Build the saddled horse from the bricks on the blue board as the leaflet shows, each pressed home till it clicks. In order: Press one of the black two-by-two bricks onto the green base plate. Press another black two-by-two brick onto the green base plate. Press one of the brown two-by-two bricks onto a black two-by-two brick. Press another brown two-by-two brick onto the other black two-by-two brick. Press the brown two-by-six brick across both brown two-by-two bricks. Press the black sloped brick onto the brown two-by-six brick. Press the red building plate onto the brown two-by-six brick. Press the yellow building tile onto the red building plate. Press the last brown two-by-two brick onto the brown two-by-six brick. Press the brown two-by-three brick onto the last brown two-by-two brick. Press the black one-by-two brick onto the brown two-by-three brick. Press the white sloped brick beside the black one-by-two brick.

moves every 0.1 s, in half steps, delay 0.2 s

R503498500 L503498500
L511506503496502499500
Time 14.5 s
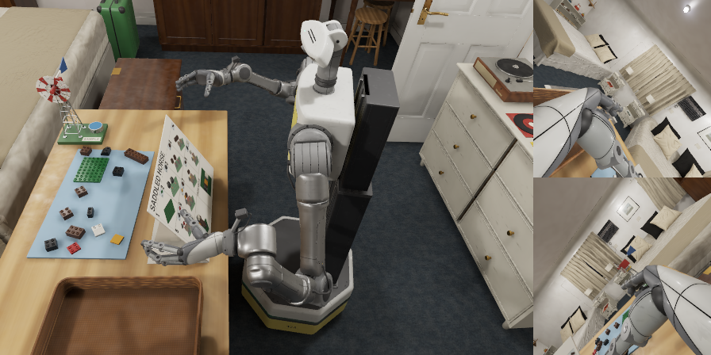C546 R445708561462505408407497538104t509490633i525612635m507613635r489613631e556751627 L454693387419506559558491581104t509510633i525388635m506387635r489387631e555762388

L525518509492508497500
L541532516486512494500
L552542522482516490500
L559548526478518488500
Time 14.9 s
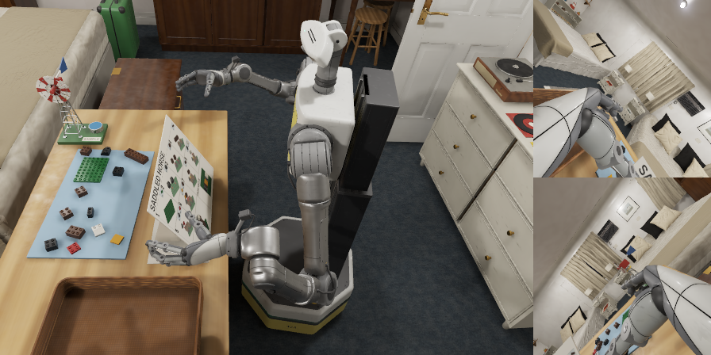C546 R445708561462505408407497538104t509490633i525612635m507613635r489613631e556751627 L456695388421509561560493580104t509510633i525388635m506387635r489387631e559762388

L562550526478520488500e570496529
L562552526478520488500
L560552528478520488500
L560552528476520487500
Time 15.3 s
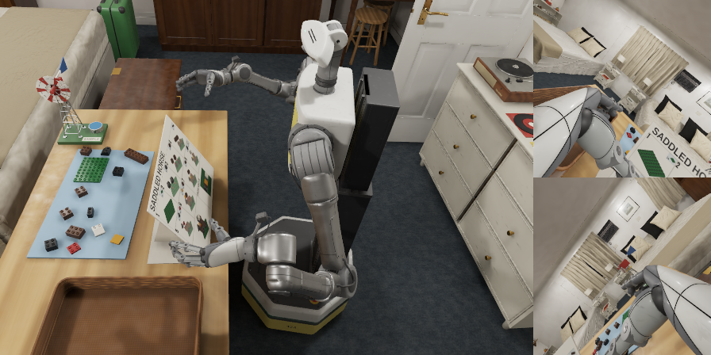C546 R445708561462505408407497538104t509490633i525612635m507613635r489613631e556751627 L471708394432527568571500571104t509510633i525388635m506387635r489387631e575761394

L562552526476520487500
L562552526478520488500
L560552528479520487500
L552544525480518488500
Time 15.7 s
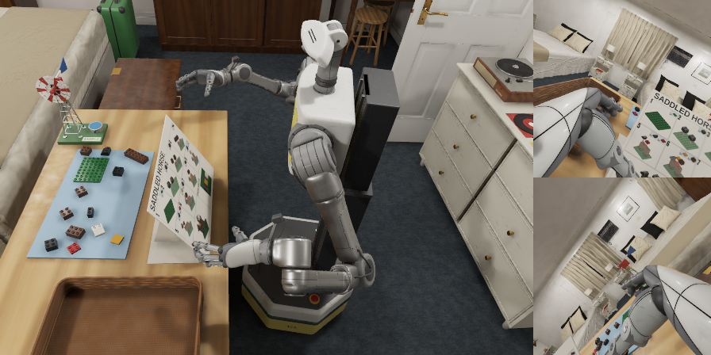C546 R445708561462505408407497538104t509490633i525612635m507613635r489613631e556751627 L484721400445546570580505560104t509510633i525388635m506387635r489387631e589759402

L541534519485514493500
L527522510492508494500
L511510503496504496500
L503502500499502499500
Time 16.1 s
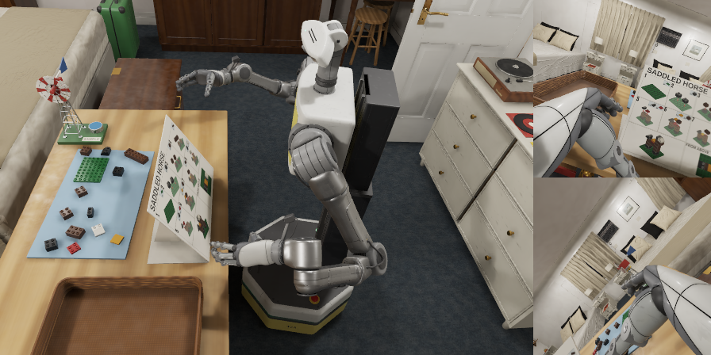C546 R445708562462505408407497538104t509490633i525612635m507613635r489613631e556751627 L495730405456558569587507550104t509510633i525388635m506387635r489387631e600757410

hold
hold
R500496500 L500496500
R501488499e500490500 L501488499e494494500
R501478499e501478499 L501478499e494482503
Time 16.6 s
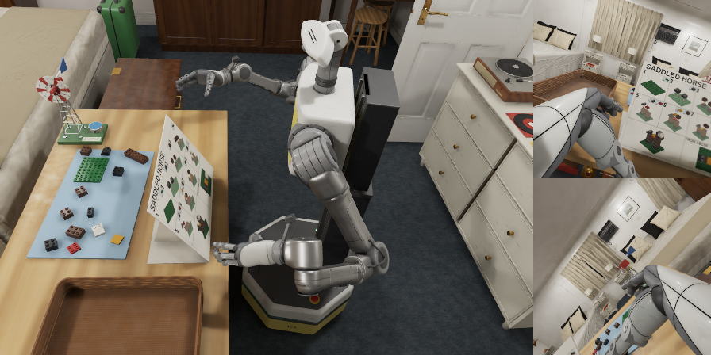C546 R445708561462505408407497538104t509490633i525612635m507613635r489613631e556751627 L496731405458559569587506548104t509510633i525388635m506387635r489387631e601756411

R503468500e501468499 L501468499e500468503
R503458500e500460500 L503460500e500460497
R503450500e496456504 L503450500e500456492
R501448499e494456503 L500448500e499456490
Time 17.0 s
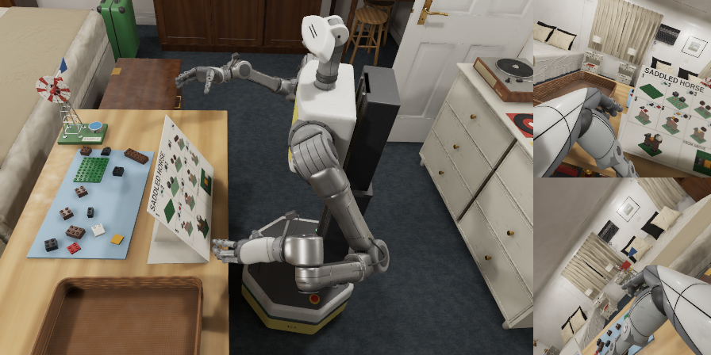C546 R445703561462505408407497538104t509490633i525612635m507613635r489613631e556747627 L496726405458559569587506548104t509510633i525388635m506387635r489387631e600752410

R501454499e499458501 L500454500e500458497
R500458500e500458500 L501460499e500460503
R501460501e501460499 L503460500e500460503
R503458500e500460500 L503458500e500460500
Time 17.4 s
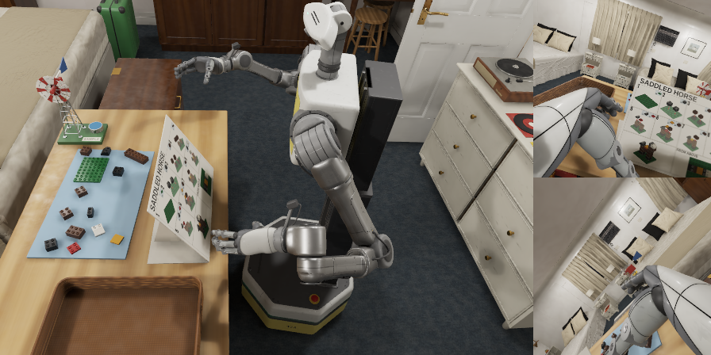C546 R445693561462505408407497538104t509490633i525612635m507613635r489613631e555737628 L496715405458559569587506548104t509510633i525388635m506387635r489387631e600742409

R503460500e500462500 L501462499e501462501
R501458499e500460500 L501460499e500460500
R501456499e500458500 L501456499e500458500
R501456499e500458500 L503456500e500458500
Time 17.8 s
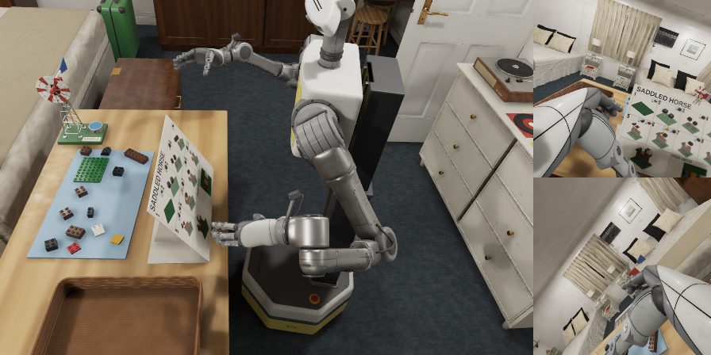C546 R445685562462505408407497538104t509490633i525612635m507613635r489613631e555728628 L496708405458559569587506548104t509510633i525388635m506387635r489387631e600733409

R503456500e500458500 L503458500e500460500
R503460500e503460500 L501462499e500462503
R503458500e500460500 L500458500e500460500
R501460499e500460500 L501458501e500460500
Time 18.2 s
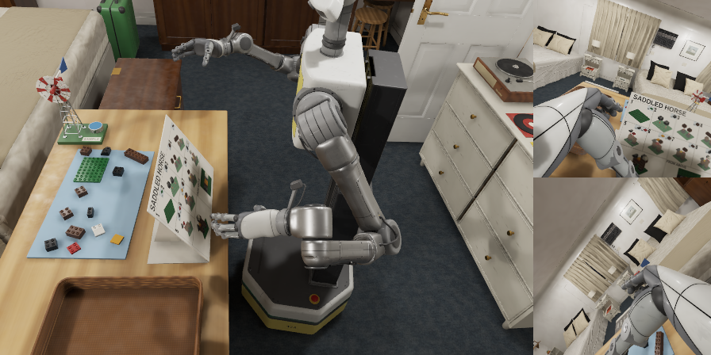C546 R445674562462505408407497538104t509490633i525612635m507613635r489613631e555719628 L496697405458559569587506548104t509510633i525388635m506387635r489387631e600724409

R501460499e500460500 L503460500e501460501
R503460500e501462499 L501462499e500460503
R503458500e500460500 L501460499e500460500
R501460499e500460500 L501460499e500462503
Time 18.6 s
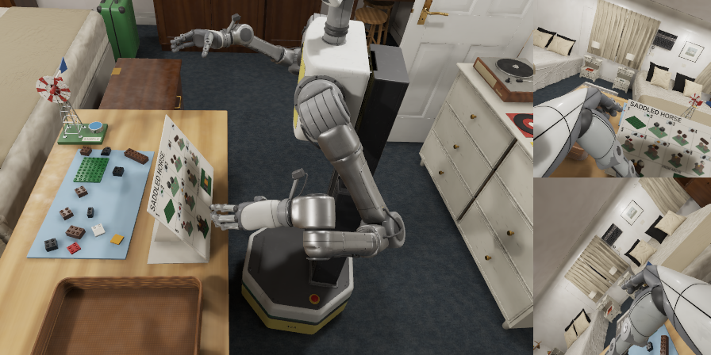C546 R445666561462505408407497538104t509490633i525612635m507613635r489613631e555710628 L496688405458559569587506548104t509510633i525388635m506387635r489387631e600715409

R501464499e503462497 L503464500e500462508
R503472500e509468494 L503474500e500466514
R503484500e506480497 L501484499e500480508
hold
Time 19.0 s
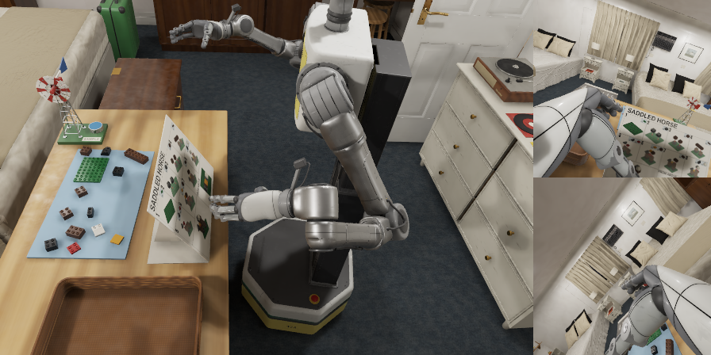C546 R445657561462505408407497538104t509490633i525612635m507613635r489613631e555701627 L496680405458559569587506548104t509510633i525388635m506387635r489387631e600707410

hold
hold
R501496499
L503498500
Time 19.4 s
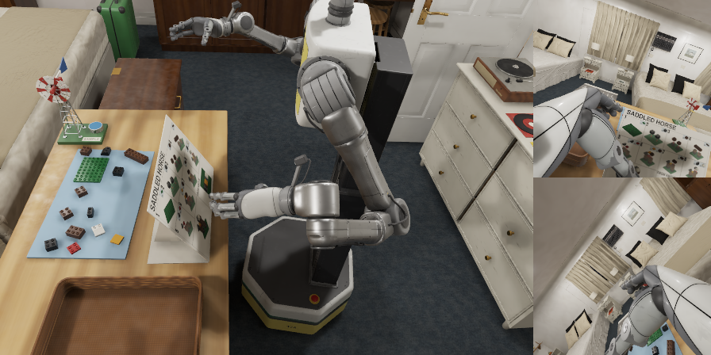C546 R445655562462505408407497538104t509490633i525612635m507613635r489613631e556698627 L496678405458559569587506548104t509510633i525388635m506387635r489387631e600704411

hold
Rr500496501
Rr499475498
Ri501500500r499439478
Rr501439450
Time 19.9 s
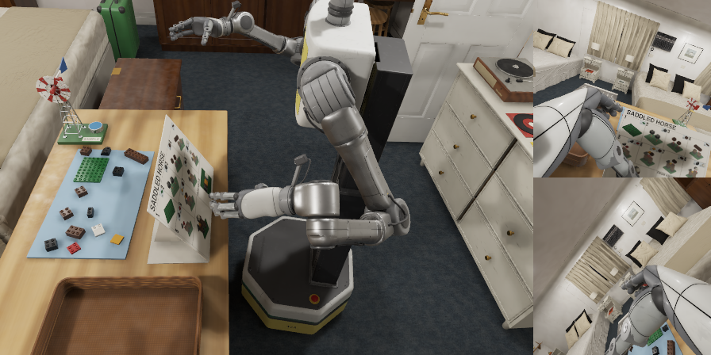C546 R445655561462505408407497538104t509490633i525612635m507613635r489612632e556698627 L496678405458559569587506548104t509510633i525388635m506387635r489387631e600704411

Rr502465446
Rr502492466
hold
Rr500500496
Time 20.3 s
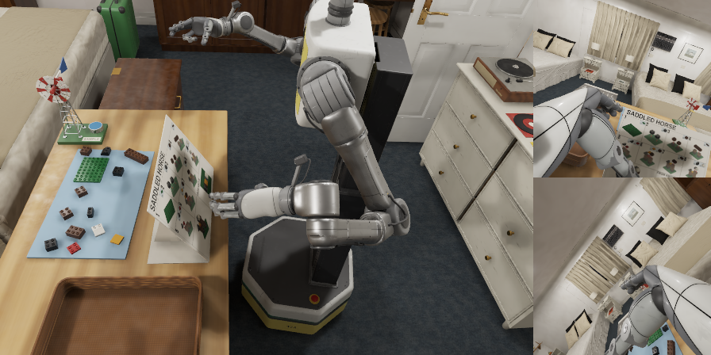C546 R445655561462505408407497538104t509490633i526612635m507613635r489545594e556698627 L496678405458559569587506548104t509510633i525388635m506387635r489387631e600704411

hold
R501498501499500499500
R503500506493500496500
R504502510487502493500e513496504
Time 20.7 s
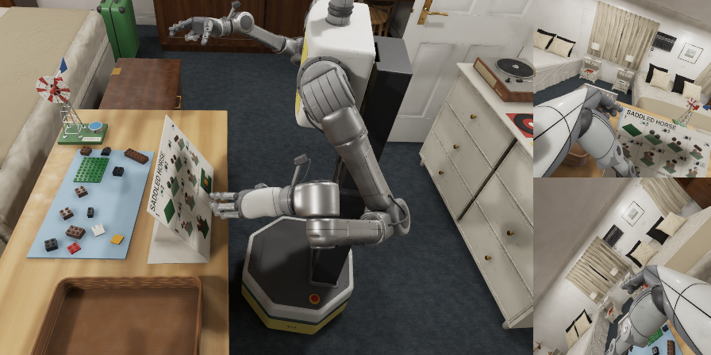C546 R445655561462505408407497538104t509490633i526612635m507613635r489544571e556698627 L496678405458559569587506548104t509510633i525388635m506387635r489387631e600704411

R504502513480502488500e515490510
R505504517475502483500e520488512
R507506524469504480500e525488512
R507508530464506477500e530486513
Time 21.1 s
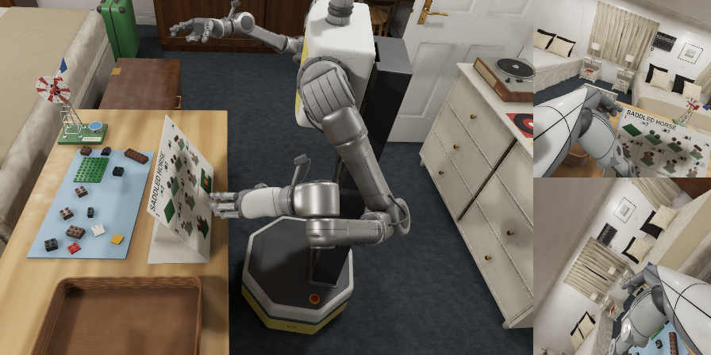C546 R446656564461497408408509538104t509490633i526612635m507613635r489544571e558697628 L496678405458559569587506548104t509510633i525388635m506387635r489387631e600704411

R505512537457508473500e535482516
R506514541449508471500e538478516
R508516548445510467500e541474519
R506520555440512464500e541472519
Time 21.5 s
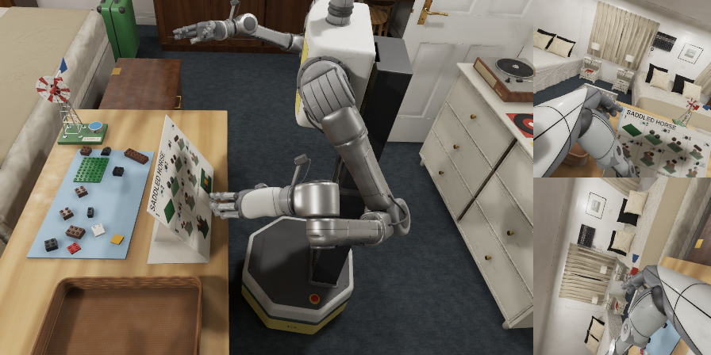C546 R446657572454478414414538536104t509490633i526612635m507613635r489544571e565694631 L496678405458559569587506548104t509510633i525388635m506387635r489387631e600704411

R506524561435514462500e544466519
R508530568431518461500e546462519
R510536574426520461500e546458519
R513542579421524459500
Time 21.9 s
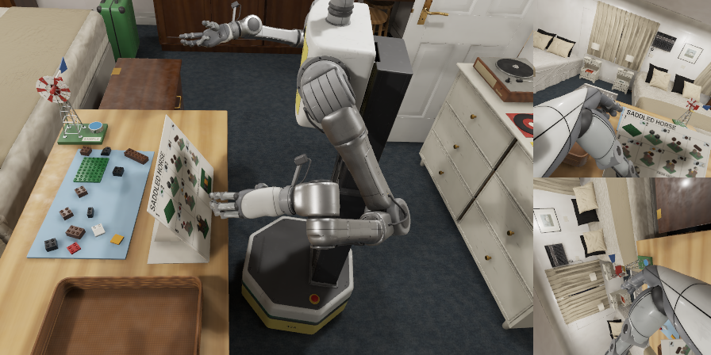C546 R447662586437456435433573516104t509490633i526612635m507613635r489544571e574688635 L496678405458559569587506548104t509510633i525388635m506387635r489387631e600704411

R517548584419528459500
R521554585417530461500
R526560589414534461500
R531564590413540462500
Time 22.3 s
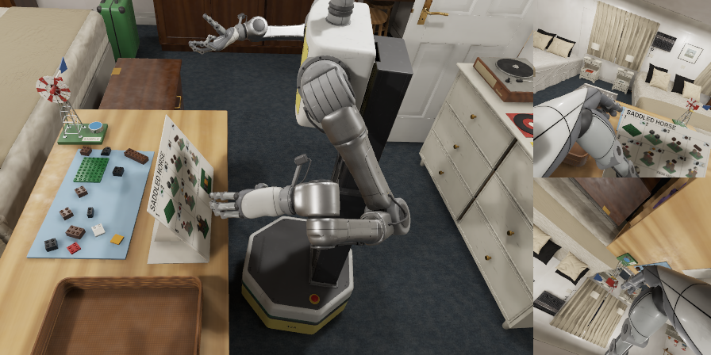C546 R449672606414453479458588476104t509490633i526612635m507613635r489544571e584678639 L496678405458559569587506548104t509510633i525388635m506387635r489387631e600704411

R540568590413544465500
R547570588411548469500e532440513
R553568586413552473500e525436515
R558566580414554475500e518428516
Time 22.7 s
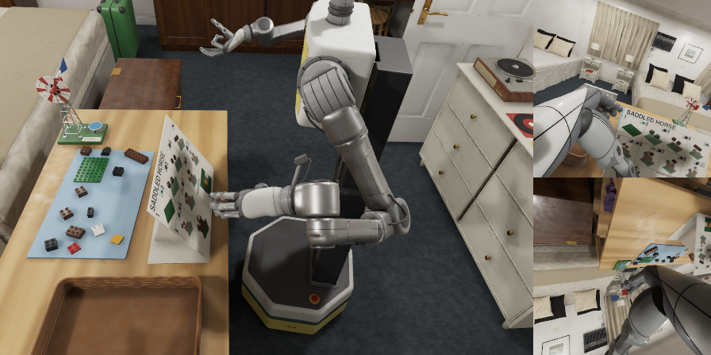C546 R456688628406483530466566433104t509490633i526612635m507613635r489544571e593664643 L496678405458559569587506548104t509510633i525388635m506387635r489387631e600704411

R563566576417558478500e513424516
R565562573420562483500e508426514
R568556570424564488500e501428513
R568548565431566492500e497432511
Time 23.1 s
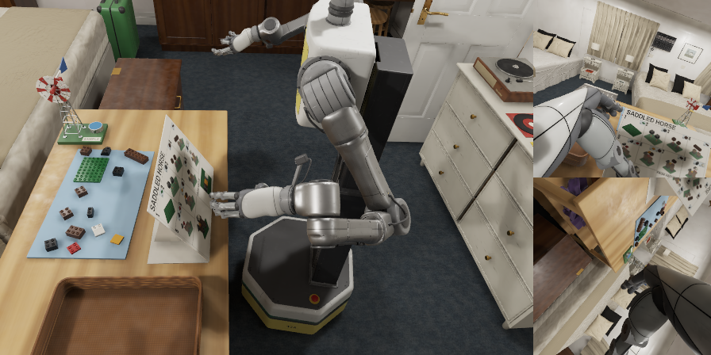C546 R471705647428530563442525422104t509490633i526612635m507613635r489544571e598651646 L496678405458559569587506548104t509510633i525388635m506387635r489387631e600704411

R568542559436568495500e491430511
R566538556441568499500e487436510
R563532553448568503500e486442508
R560526550453566506500e482446507
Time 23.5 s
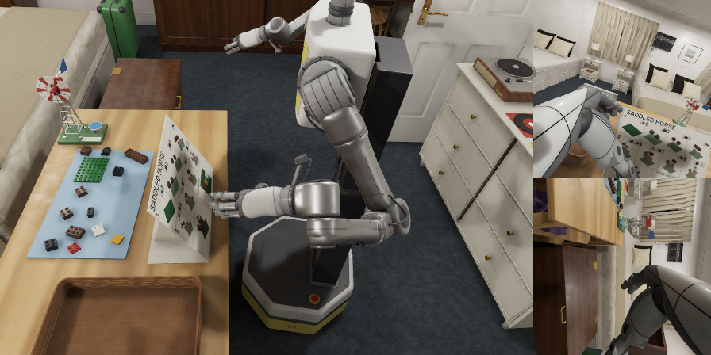C546 R487717662464568564411494455104t509490633i526612635m507613635r489544571e598636648 L496678405458559569587506548104t509510633i525388635m506387635r489387631e600704411

R556520549459564509500e482448507
R553514546464560512500e477454505
R549510542470558512500e474458505
R545506540474554514500e476464504
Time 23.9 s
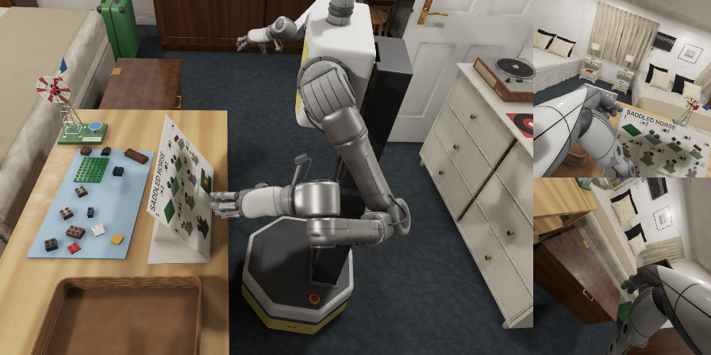C546 R501723673487587548402481508104t509490633i526612635m507613635r489544571e596625649 L496678405458559569587506548104t509510633i525388635m506387635r489387631e600704411

R540504539480548514500e476466504
R535502536484544513500e476470504
R531500532487540513500e480476503
R526498527490536513500e480478503
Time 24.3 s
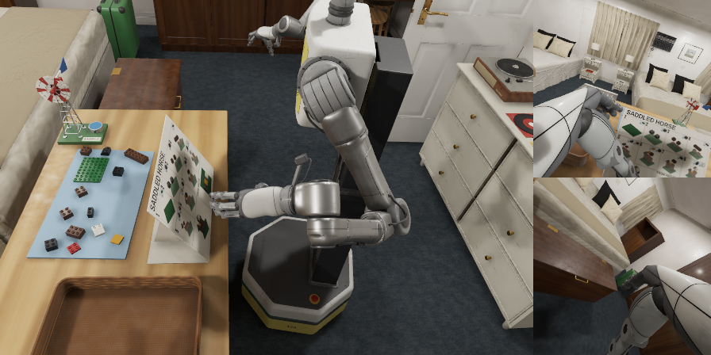C546 R511725682493594534415477548104t509490633i526612635m507613635r489544571e591617650 L496678405458559569587506548104t509510633i525388635m506387635r489387631e600704411

R524496522493530513500e480480503
R518496519496524510500e487486501
R514496514497518506500e487490501
R510496510499512504500e487490501
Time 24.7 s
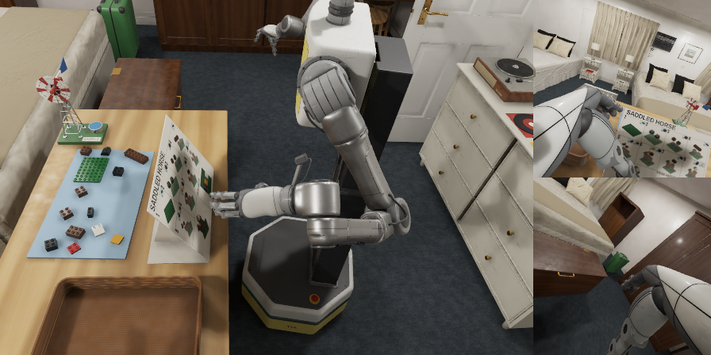C546 R517725688492596529433474570104t509490633i526612635m507613635r489544571e587613650 L496678405458559569587506548104t509510633i525388635m506387635r489387631e600704411

R507496504499508504500e494494500
R503498500
hold
hold
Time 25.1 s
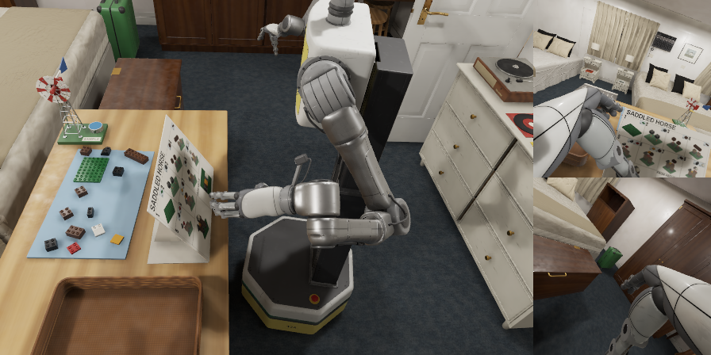C546 R519725690491596527441473576104t509490633i526612635m507613635r489544571e586611651 L496678405458559569587506548104t509510633i525388635m506387635r489387631e600704411

hold
hold
R499496496
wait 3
B500500503
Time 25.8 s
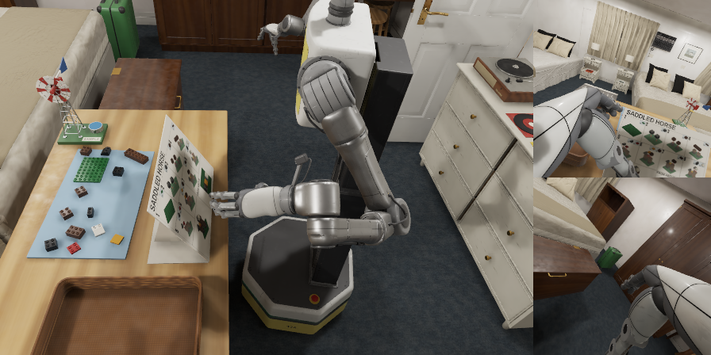C546 R519725690491596527440473576104t509490633i526612635m507613635r489544571e585611651 L496678405458559569587506548104t509510633i525388635m506387635r489387631e600704411

B500500509
B500500517
B501500524
B501500532
B501500540
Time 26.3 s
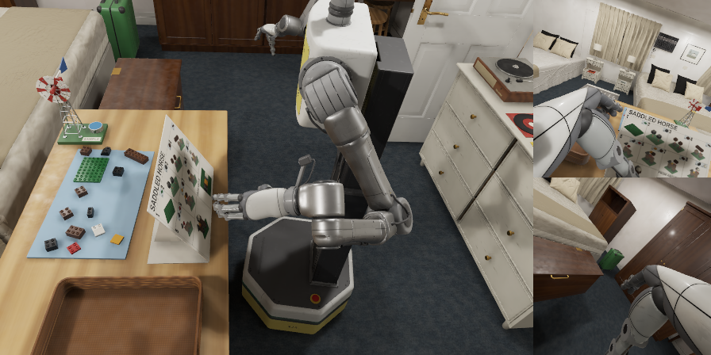C546 R514725689490596527438473574104t509490633i526612635m507613635r489544571e581611651 L499678404456559567586506551104t509510633i525388635m506387635r489387631e602704411

B500499547
B501499553
B501500559
R500498497 B501500564
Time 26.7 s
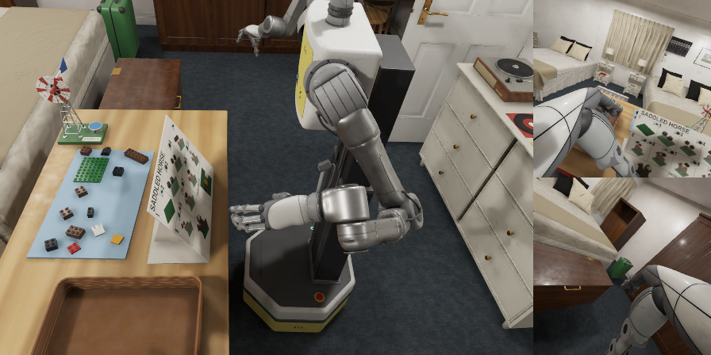C546 R495725682488596526431473567104t509490633i526612635m507613635r489544571e563611651 L508678397449559563581506559104t509510633i525388635m506387635r489387631e612704416

B501500569
B501499573
B501499577
B502500579
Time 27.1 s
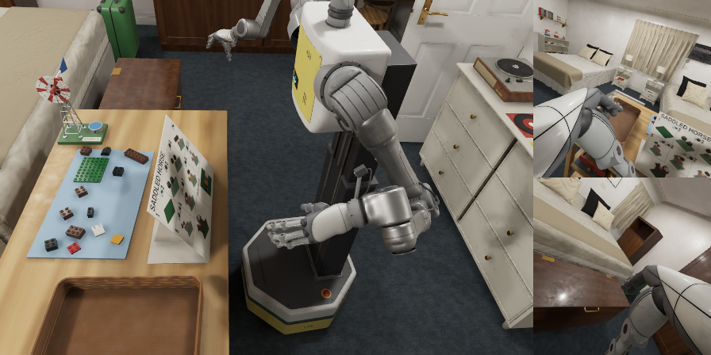C546 R457725662482596523419473551104t509490633i526612635m507613635r489544571e533611647 L530678386437559550566506575104t509510633i525388635m506387635r489387631e627704426

B502500581
B501499581
B501499582
B502500581
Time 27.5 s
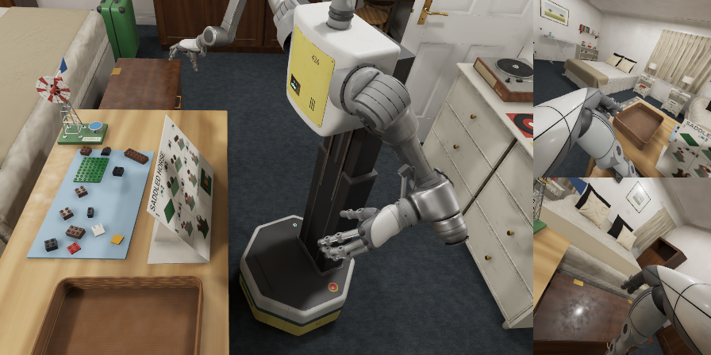C546 R420725630477596518409473530104t509490633i526612635m507613635r489544571e497611634 L558678380427559534546506589104t509510633i525388635m506387635r489387631e642704442

B502500579
B501500577
B501499574
B501499570
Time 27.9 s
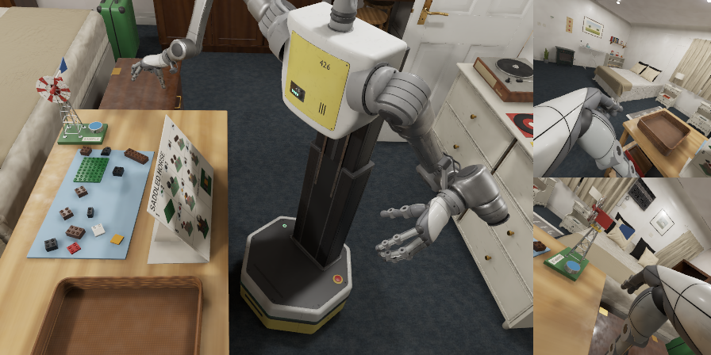C546 R391725589474596512404473507104t509490633i526612635m507613635r489544571e465611612 L587678381421559515523506597104t509510633i525388635m506387635r489387631e653704462

B501500566
B501500561
B501500554
B501500548
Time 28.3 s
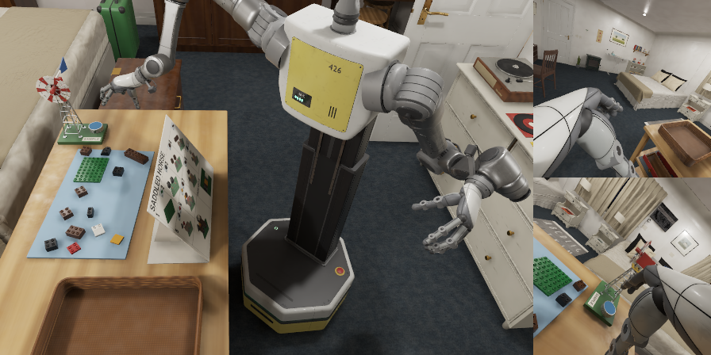C546 R375725549472596506405473486104t509490633i526612635m507613635r489544571e442611587 L611678388420559497501506600104t509510633i525388635m506387635r489387631e658704481

B501500542
B500499535
B500499527
B500500519
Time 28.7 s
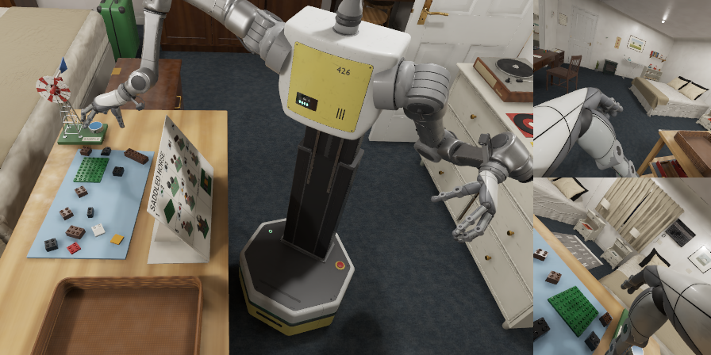C546 R370725518471596502408473471104t509490633i526612635m507613635r489544571e430611566 L627678396421559485486506599104t509510633i525388635m506387635r489387631e660704495

B500500511
hold
hold
hold
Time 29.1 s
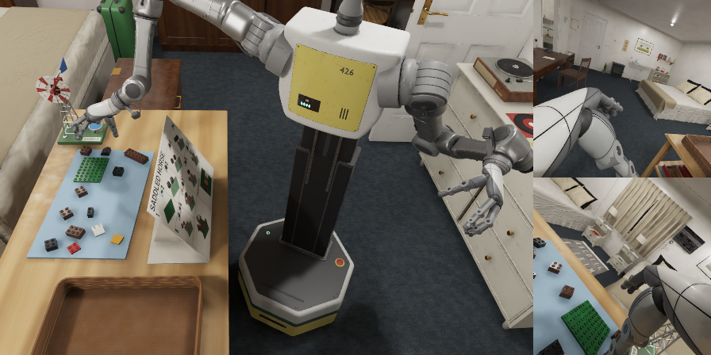C546 R368725507471596500410473466104t509490633i526612635m507613635r489544571e426611558 L633678400422559480480506598104t509510633i525388635m506387635r489387631e659704501

hold
hold
R496504473t501504501i500497501m500498500e497522503
R489510446499498501500t501508501i500494501m500494500e494548506
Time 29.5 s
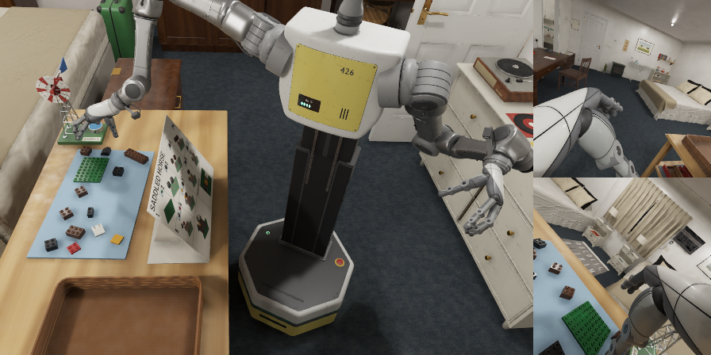C546 R368725506471596500410473465104t509490633i526612635m507613635r489544571e426611558 L633678400422559480480506598104t509510633i525388635m506387635r489387631e659704501

R484518423490496501500t502510500i500491500m500491500e497574514
R481524409482494501500t502510500i500490499m500490500e498598516
R483526402473492504500t502510500i500491499m500490500e507622513
R483524402470490507500t502510500i500491500m500489500e514630509 Le500500500
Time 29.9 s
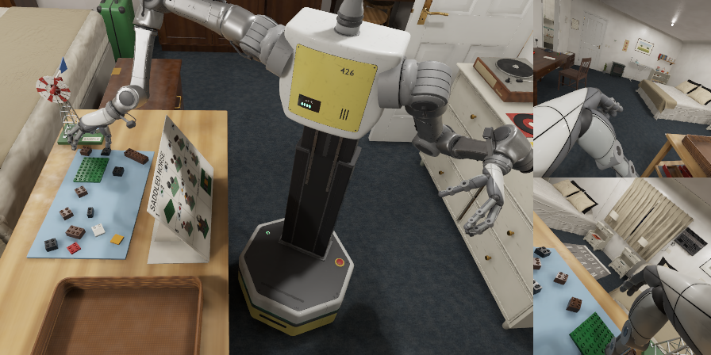C546 R366728496471596496411471465091t510498634i526605636m506607635r489544571e425621559 L634678400422559480480506598104t509510633i525388635m506387635r489387631e660704501

R483526402473492507500t502510500i500490500m500489500e511622492
R482524401480494505500t502510500i500490500m500489500e503608469
R482522398487494501500t501503500i500495500m500494500e495588449
R482524398493494498500t500503500i500495500m500495500e488570436
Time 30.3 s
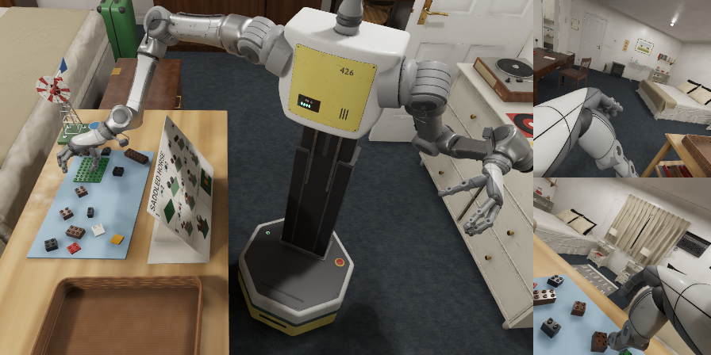C546 R361734473469592476414462466065t512511634i526592635m506593635r489544571e426647559 L633678400422559480480506598104t509510633i525388635m506387635r489387631e660704501

R477524399496494496500t500503500i500496500m500496500e481558423
R477524399502494493500t500499500i500499500m500499500e477540416
R477522396514496483500t500507499i500497500m500496499r500500499e459500392
R475522396529498472500t500501500i500499500m500499500r501500500e445466363
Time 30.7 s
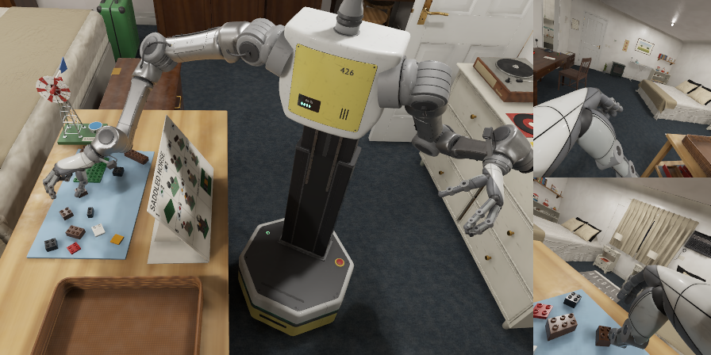C546 R356741447472591469415462464051t513517634i526584635m506584635r489544571e424664545 L633678400422559480480506598104t509510633i525388635m506387635r489387631e659704501

R472522399539498468500t500503500i500498500m500498500r501500500e453468345
R476526403540496469500t500499500i500501500m500501500r500500501
R487530426530496479500
R495530455516498490500t500499500
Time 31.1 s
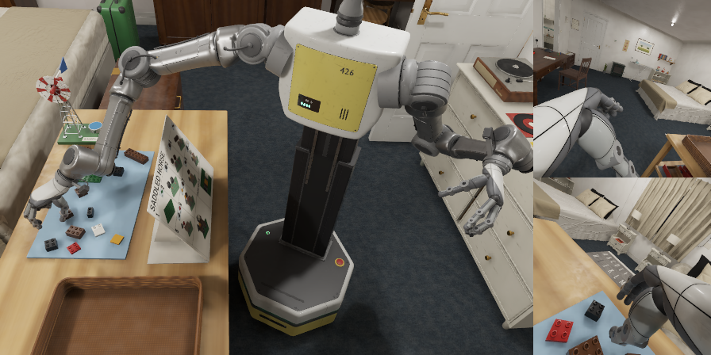C546 R351748425493599489411489456047t513519634i526582635m506582635r490544571e415662517 L633678400422559480480506598104t509510633i525388635m506387635r489387631e659704501

R500522483
R500506500503502500500
Ri500499500
hold
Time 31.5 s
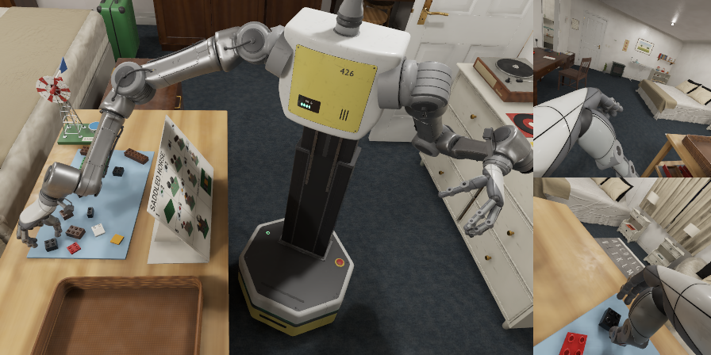C546 R350754416500600500411500454048t513519634i526583635m506583635r489544572e414663497 L633678399422559480480506598104t509510633i525388635m506387635r489387631e659704501

R503500500
hold
R503498503
R501498504
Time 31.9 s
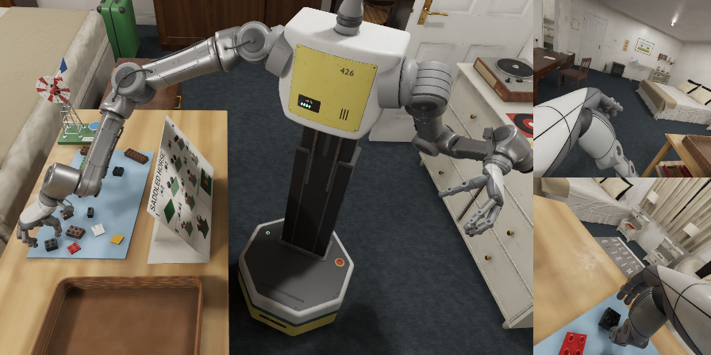C546 R350754416500600500411500454048t513519634i526583635m506583635r489544572e415663496 L633678399422559480480506598104t509510633i525388635m506387635r489387631e659704501

hold
hold
hold
R507516502t500503500i500497500m500497500
R510532502499502501500t501505500i500495500m500496500
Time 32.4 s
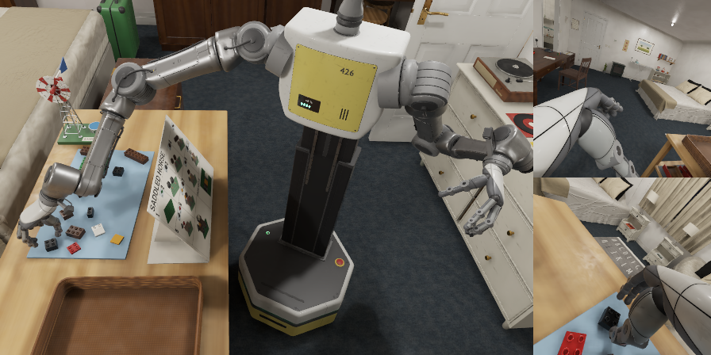C546 R350754417500600500411500454048t513519634i526583635m506583635r489544572e415663496 L633678400422559480480506598104t509510633i525388635m506387635r489387631e659704501

R508530500i500495500m500496500
R503518500t501504500i500495500m500496500
R501508501t500503500i500495500m500496500
Rt500503500i500495500m500496500
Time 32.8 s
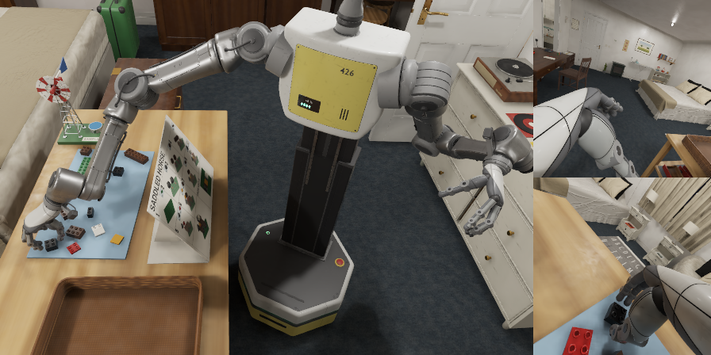C546 R351759417500600500411500455040t514523634i526578635m506579635r489544572e416667495 L633678400422559480480506598104t509510633i525388635m506387635r489387631e659704501

Rt500503500i500495500m501496500
Rt500503500i500495500m501496500
Rt501504500i500495500m500496500
Rt500499500i500501500m500496500
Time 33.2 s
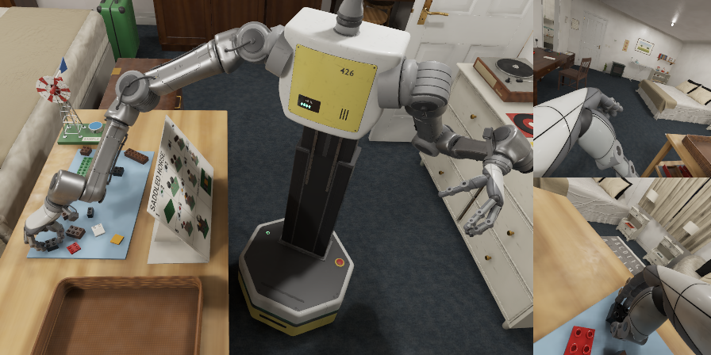C546 R351761417500600500411500455031t515526634i526572635m507574635r489544572e417669494 L633678400422559480480506598104t509510633i525388635m506387635r489387631e659704501

Rt500506499i499496499m500498499r500500499
R501494501t502520495i498489497m499493497r500500497
R501470504t503533489i498484495m499487495
R503446514499502504500t504535487i498482494m499485494r500500497
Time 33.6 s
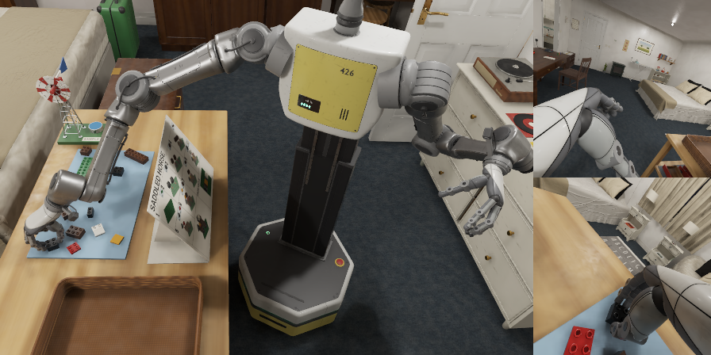C546 R351761417500600500411500455029t514526634i526571636m507571635r489544572e417668494 L633678400422559480480506598104t509510633i525388635m506387635r489387631e659704501

R508444551493508513500t503534487i497481493m499484493r500500497
R512456586487514521500t503534487r500500497
R511476606485518525500t503534487r500500497e505490615
R511494612487518524500t503534487r500500497e513500599
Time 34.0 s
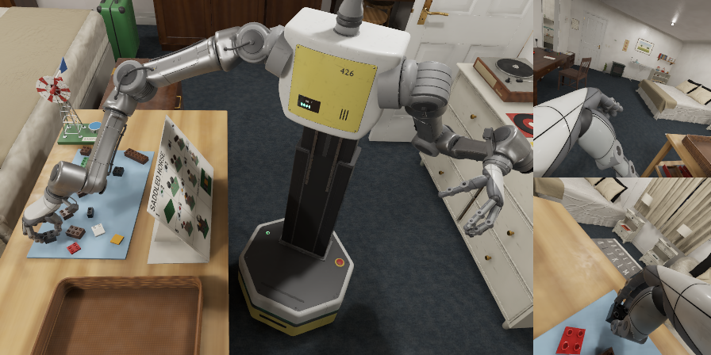C546 R351752422495600498409495458025t515529634i526570636m506571635r489544567e414663504 L633678399422559480480506598104t509510633i525388635m506387635r489387631e659704501

R511504609491518517500t503534487m500484494r500501497e516494588
R510504610496518507500t503534487r500501497
R508502612499518501500t503534487
R507504613500520497500t503534487r500501498
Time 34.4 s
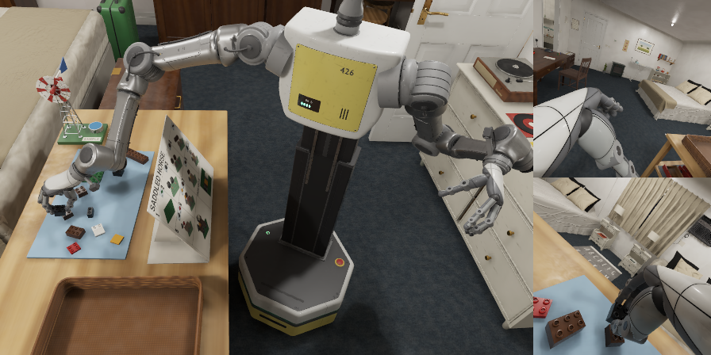C546 R352749445477597491407476472025t515529634i525570636m506571635r489544563e416662527 L633678400422559480480506598104t509510633i525388635m506387635r489387631e660704501

R506504609503520489500t502534487e504450547
R503502609505518479500t502534487r500502499
R503504609506518472500t502534487
R503508603506518472500t502534487
